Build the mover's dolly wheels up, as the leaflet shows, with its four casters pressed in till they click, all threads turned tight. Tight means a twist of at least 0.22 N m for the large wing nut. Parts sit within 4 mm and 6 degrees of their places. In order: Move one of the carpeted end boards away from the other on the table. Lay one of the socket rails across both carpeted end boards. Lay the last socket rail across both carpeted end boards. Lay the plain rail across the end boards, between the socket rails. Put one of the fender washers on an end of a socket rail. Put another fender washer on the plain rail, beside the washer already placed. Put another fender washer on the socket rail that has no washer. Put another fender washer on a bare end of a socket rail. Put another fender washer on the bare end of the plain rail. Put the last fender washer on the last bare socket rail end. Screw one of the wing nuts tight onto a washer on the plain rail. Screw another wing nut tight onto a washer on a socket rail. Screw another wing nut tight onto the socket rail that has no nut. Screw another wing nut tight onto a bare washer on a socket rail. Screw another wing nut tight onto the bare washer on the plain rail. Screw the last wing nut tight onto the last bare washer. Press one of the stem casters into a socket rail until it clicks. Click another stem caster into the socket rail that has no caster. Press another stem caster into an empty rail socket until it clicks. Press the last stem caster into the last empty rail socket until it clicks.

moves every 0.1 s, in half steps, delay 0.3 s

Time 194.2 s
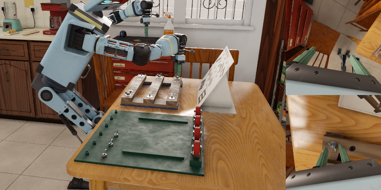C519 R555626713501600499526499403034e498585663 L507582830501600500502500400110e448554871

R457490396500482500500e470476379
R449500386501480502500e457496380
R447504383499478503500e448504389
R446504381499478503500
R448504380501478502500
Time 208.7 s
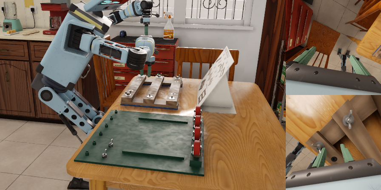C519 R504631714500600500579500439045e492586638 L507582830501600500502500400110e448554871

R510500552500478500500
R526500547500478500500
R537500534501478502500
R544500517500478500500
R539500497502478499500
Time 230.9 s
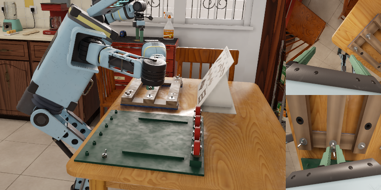C519 R510624626500600500599500513017e511579550 L495582769501600500524500403110e428554797

R500508500500534500500
R500506500500532500500
R500504500500526500500
R500504500500520500500
hold
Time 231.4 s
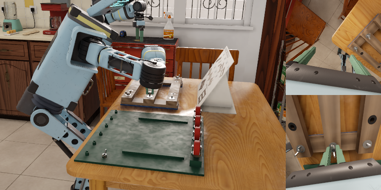C519 R509630625500600500600500494017e510582549 L495582769501600500524500403110e428554797

hold
hold
R500502500
R500506500
R500508500
R500508500500504500500
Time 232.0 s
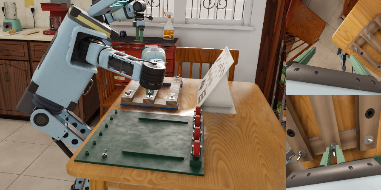C519 R509630626500600500598500482017e510582549 L495582769501600500524500403110e428554797

R500506500500520500500
R499504498500540500500
R499504498500566500500
R499504498500584500500e498504501
R499504498500582500500
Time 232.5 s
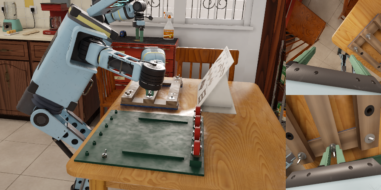C519 R510632626500600500596500473017e510583549 L495582769501600500524500403110e428554797

R499504498500572500500
R499504498500544500500
hold
hold
hold
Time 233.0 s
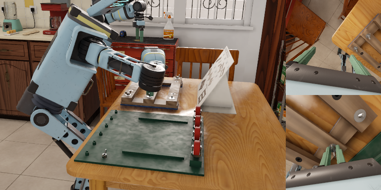C519 R510632626500600500559500419017e509585549 L495582769501600500524500403110e428554797

R500500500
hold
hold
hold
R500500500500500500529
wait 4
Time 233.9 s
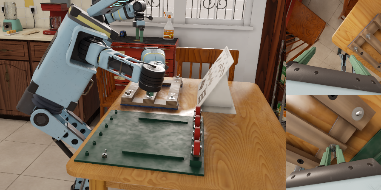C519 R510632626500600500557500418017e509585549 L495582769501600500524500403110e428554797

hold
R508500500
R525498501
R539496499500498500500
R544498493500488500500
R539498484500480500500
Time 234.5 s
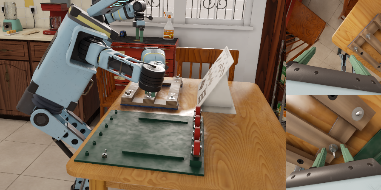C519 R510632626500600500557500418046e509585549 L495582769501600500524500403110e428554797

R525498472500478500500
R510500462500478500500
R490502459500478500500
R475502464500478500500
R464500475498478501500
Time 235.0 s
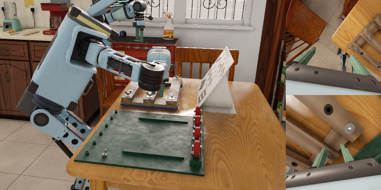C519 R520631623500600500567500425046e508583547 L495582769501600500524500403110e428554797

R460500493498476501500
R464502513500476500500
R474502531500478500500
R486502544500478500500
R503500551500476500500e535504550
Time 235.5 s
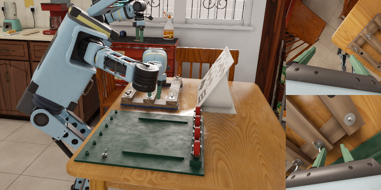C519 R514631615500600500581500441045e503582540 L495582769501600500524500403110e428554797

R519500551501478502500
R533500542500478500500
R541500526500478500500
R542500507500478500500
R535500485502478499500
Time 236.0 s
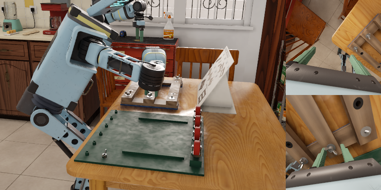C519 R512632626499600500591500459046e510584549 L495582769501600500524500403110e428554797

R526500469502478499500
R513500459499478498500
R496500457499478498500
R479500462500478500500
R468500476500478500500
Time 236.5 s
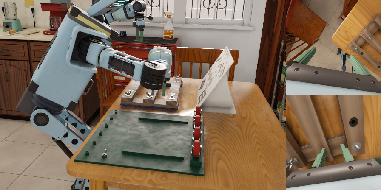C519 R521632626499600500598501479046e510583550 L495582769501600500524500403110e428554797

R462502497500478500500
R463502515498478501500
R466502535498476501500
R478500546500476500500e529504543
R493500554501478502500e534502551
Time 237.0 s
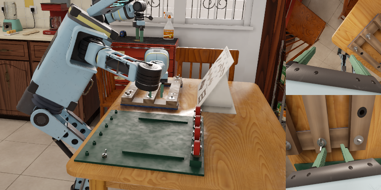C519 R516632619500600500600500499045e506582543 L495582769501600500524500403110e428554797

R509500552501478502500
R522500539500478500500
R534500523500478500500
R538500503500478500500
R537500485502478499500
